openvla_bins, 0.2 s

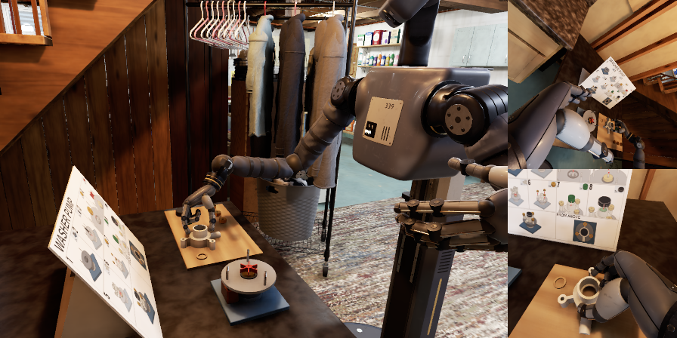R -161 176 970, 17 94 -28, -94 7 -34, 36, tips 15 12 124, 15 82 125, 6 43 75, -10 40 66, -22 39 60. L 231 24 423, -50 -16 85, 77 -52 36, 96, tips 15 12 123, 21 -106 124, 4 -106 125, -13 -107 122, -28 -104 102. Base. Camera 1281, 3 -96 -29

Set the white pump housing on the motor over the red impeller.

128 128 128 128 128 128 74 128 130 128 128 126 128 128 128 128 128 128 128 128 128 128 128 128 128 128 128 128 255 128 128 128 128 128 128 128 128 128 128 128 128 128 128 128 128 128 128
